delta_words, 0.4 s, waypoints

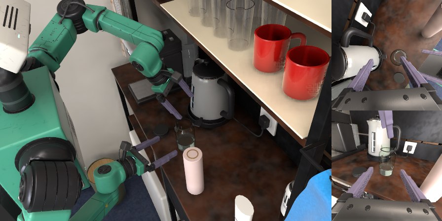R -95 789 676, 74 21 64, 65 0 -76, 80. L -18 684 760, 44 89 5, -49 29 -82, 80. Camera 864, -8 68 73, 99 12 0

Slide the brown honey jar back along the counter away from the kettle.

R right 0 L left 32 down 26 near 5 tipnear 17 cw 6 tipleft 6
